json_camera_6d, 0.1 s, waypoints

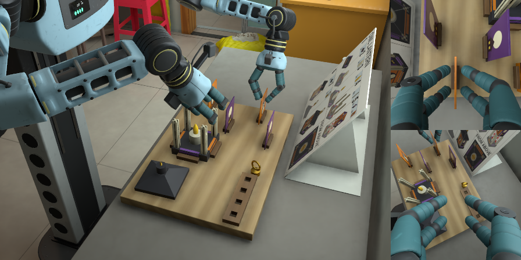R 27 -46 885, 42 41 81, 69 44 -58, 25, tips 19 -20 131, 19 21 131, -19 23 131, -19 -23 131. L 202 -100 1228, -17 95 27, -93 -24 27, 15, tips 19 15 131, 19 -15 131, -19 -15 131, -19 15 131. Base. Camera 798, -3 -78 -62
{"right": {"position": [0.027, -0.046, 0.885], "rotation": [0.588, -0.803, 0.098, 0.691, 0.436, -0.577], "gripper": 0.025, "thumb": [0.019, -0.020, 0.131], "index": [0.019, 0.021, 0.131], "middle": [-0.019, 0.023, 0.131], "ring": [-0.019, -0.023, 0.131]}, "left": {"position": [0.202, -0.100, 1.228], "rotation": [-0.325, 0.201, -0.924, -0.931, -0.242, 0.275], "gripper": 0.015, "thumb": [0.019, 0.015, 0.131], "index": [0.019, -0.015, 0.131], "middle": [-0.019, -0.015, 0.131], "ring": [-0.019, 0.015, 0.131]}, "base": [0.000, 0.000, 0.000]}

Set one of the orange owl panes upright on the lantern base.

{"right": {"position": [0.027, -0.046, 0.885], "rotation": [0.590, -0.801, 0.099, 0.688, 0.434, -0.581], "gripper": 0.024, "thumb": [0.019, -0.020, 0.131], "index": [0.019, 0.021, 0.132], "middle": [-0.019, 0.023, 0.131], "ring": [-0.019, -0.023, 0.131]}, "left": {"position": [0.202, -0.100, 1.228], "rotation": [-0.319, 0.199, -0.927, -0.934, -0.233, 0.271], "gripper": 0.005, "thumb": [0.019, 0.011, 0.131], "index": [0.019, -0.010, 0.131], "middle": [-0.019, -0.011, 0.131], "ring": [-0.019, 0.011, 0.131]}, "base": [0.000, 0.000, 0.000]}
